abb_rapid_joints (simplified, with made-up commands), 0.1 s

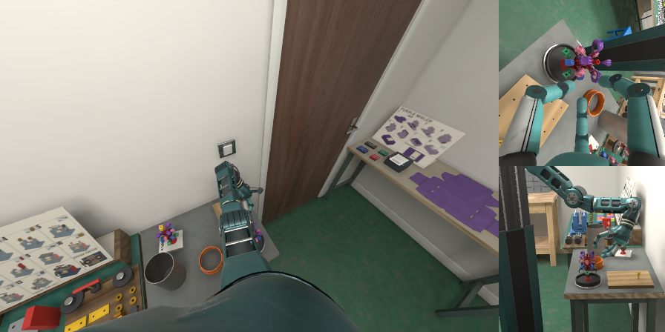R joints -33 42 48 -31 -104 -142, 432 169 154, -58 -36 -73, -80 43 42, 38, tips 0 -22 152, 33 19 152, -18 11 152. Torso joints 835. Base. Head 20 47. Camera 105 28 880, 64 23 -73, 34 -94 0
MoveAbsJ [-33.4,41.9,47.6,-31.2,-104.3,-142.3], v10, fine, tool0;
g_MoveTo 37.7;
Set_thumb [0.0,-21.6,152.4];
Set_index [33.5,19.3,152.3];
Set_middle [-18.4,10.6,152.1];
Set_torso [834.9];
Set_base [0.0,0.0,0.0];
Set_head [19.9,46.9];

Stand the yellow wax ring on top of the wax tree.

MoveAbsJ [-30.4,45.5,39.9,-28.2,-105.6,-127.5], v400, fine, tool0;
g_MoveTo 31.3;
Set_thumb [0.0,-20.9,151.6];
Set_index [23.5,13.3,152.3];
Set_middle [-18.1,10.7,151.8];
Set_base [0.2,0.0,0.0];
Set_head [20.1,47.0];
